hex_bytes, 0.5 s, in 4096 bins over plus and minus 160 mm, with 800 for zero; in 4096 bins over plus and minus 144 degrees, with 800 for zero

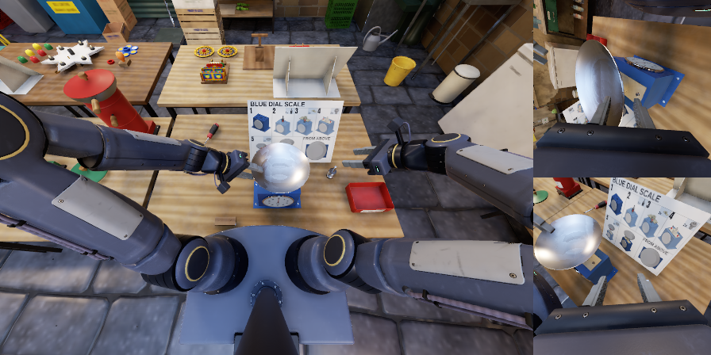R 275 472 325, -47 74 48, 71 0 71, 54. L -41 541 307, 70 70 17, -68 72 -16, 40. Base. Head 0 62. Camera 788, 0 88 47, 100 0 0

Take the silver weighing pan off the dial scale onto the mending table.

800800800800800800820800800800800800800FFF800800800800800
